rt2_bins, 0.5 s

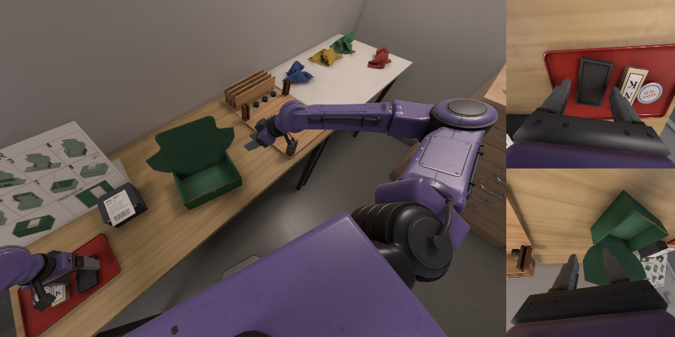R 519 -229 168, 45 45 -77, -68 73 3, 46. L 382 435 41, 0 0 -100, -4 100 0, 72. Base. Camera 112 -31 694, 48 -24 -85, -45 -89 0

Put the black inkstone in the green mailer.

0 128 128 128 128 128 128 129 127 128 120 128 128 128 59 128 128 128
